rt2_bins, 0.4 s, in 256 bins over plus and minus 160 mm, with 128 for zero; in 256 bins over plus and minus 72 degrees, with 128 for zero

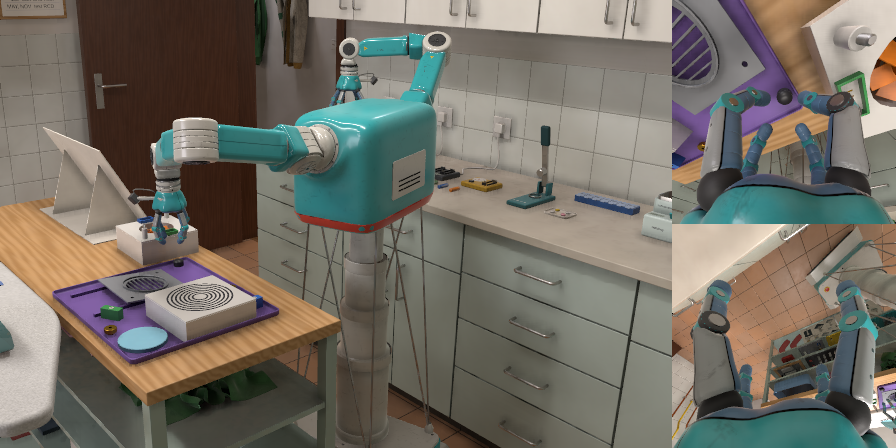R 326 -420 288, 0 0 -100, 0 100 0, 126, tips 0 -73 123, 72 0 123, 0 72 123, -72 0 123. L 326 440 84, 0 0 -100, 100 -5 0, 45, tips 0 29 123, 28 0 123, 0 -29 123, -29 0 123. Base. Camera -953 1677 710, 51 -80 -32, -84 -54 1

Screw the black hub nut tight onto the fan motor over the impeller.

0 128 128 128 128 128 128 0 128 128 128 128 128 128 128 128 128 128 128 128 125 126 104 128 128 128 165 128 128 128 128 128 128 128 128 128 128 128 128 128 128 128
